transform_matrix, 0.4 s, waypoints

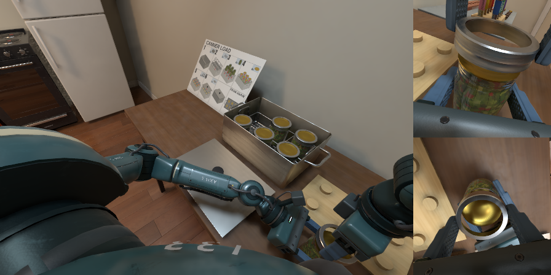R 337 -115 129, -1 1 -100, -92 40 2, 71. L 335 -123 54, -7 -96 -27, -100 8 0, 69. Base. Head 33 43. Camera 98 45 519, 61 40 -68, 55 -83 0
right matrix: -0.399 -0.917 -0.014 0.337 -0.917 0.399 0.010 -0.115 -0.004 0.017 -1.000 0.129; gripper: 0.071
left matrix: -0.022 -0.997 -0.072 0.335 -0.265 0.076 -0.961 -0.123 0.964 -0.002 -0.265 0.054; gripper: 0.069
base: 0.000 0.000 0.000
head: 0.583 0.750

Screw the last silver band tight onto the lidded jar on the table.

right matrix: -0.400 -0.917 -0.014 0.337 -0.917 0.400 0.010 -0.116 -0.003 0.017 -1.000 0.120; gripper: 0.057
left matrix: -0.030 -0.997 -0.073 0.335 -0.262 0.078 -0.962 -0.122 0.965 -0.009 -0.263 0.055; gripper: 0.050
head: 0.580 0.750
